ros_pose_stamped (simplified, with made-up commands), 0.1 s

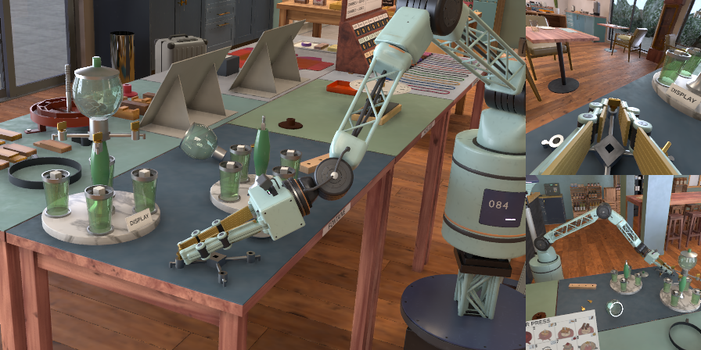R 872 -817 39, 31 -84 -43, -94 -35 1, 23. Camera 2210 -547 738, -93 -9 -36, -11 99 5
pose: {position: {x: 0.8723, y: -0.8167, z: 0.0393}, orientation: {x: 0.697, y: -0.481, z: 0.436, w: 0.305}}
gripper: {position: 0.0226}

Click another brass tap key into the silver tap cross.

pose: {position: {x: 0.8723, y: -0.8165, z: 0.0353}, orientation: {x: 0.697, y: -0.481, z: 0.436, w: 0.304}}
gripper: {position: 0.0181}
